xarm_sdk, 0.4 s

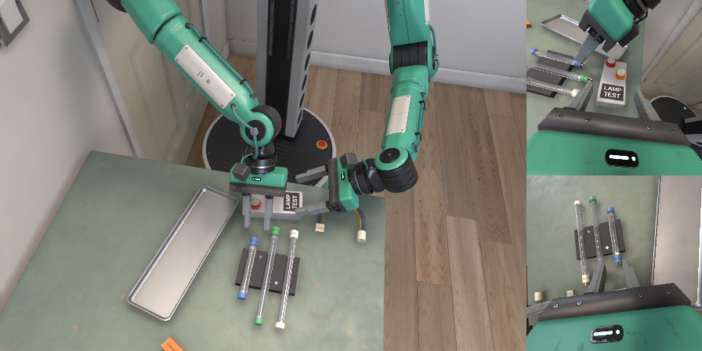R 670 197 64, 53 17 -83, 18 -98 -9, 32. L 570 264 64, 25 -81 -53, -96 -29 0, 77. Camera 1061 342 824, -55 -19 -82, -35 94 2
right.set_servo_cartesian([670.4, 197.1, 63.6, -173.7, -33.5, 6.8])
right.set_gripper_position(244)
left.set_servo_cartesian([570.4, 264.5, 64.5, -179.8, -58.0, -73.3])
left.set_gripper_position(595)

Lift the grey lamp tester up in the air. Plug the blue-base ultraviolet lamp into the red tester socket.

right.set_servo_cartesian([674.9, 196.2, 56.9, -173.7, -33.5, 6.9])
left.set_servo_cartesian([571.7, 258.7, 56.4, -180.0, -57.6, -73.1])
